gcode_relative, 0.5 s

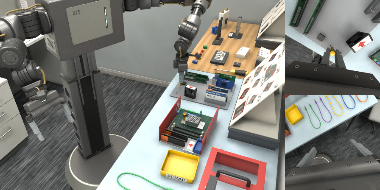R 480 -358 234, 46 9 -88, 20 -98 0, 110. L 353 377 71, 0 0 -100, 78 -63 0, 17. Base. Camera 1223 -523 857, -66 48 -58, 61 79 -3

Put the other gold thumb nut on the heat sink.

T2 G91 G1 X74.7 Y-39.4 Z50.0 A0.0 B-0.2 C36.5 S14.0
